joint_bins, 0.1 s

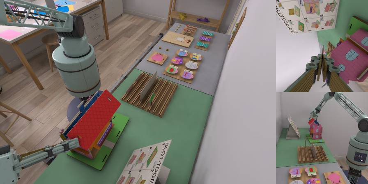R joints 126 56 78 50 102 -12, -196 -744 238, 95 4 -31, -25 67 -70, 3. Torso joints 72. Base. Camera -133 -1080 790, 37 57 -73, 85 -52 2

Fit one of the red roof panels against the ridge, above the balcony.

128 128 128 128 128 127 0 128 128 128 128
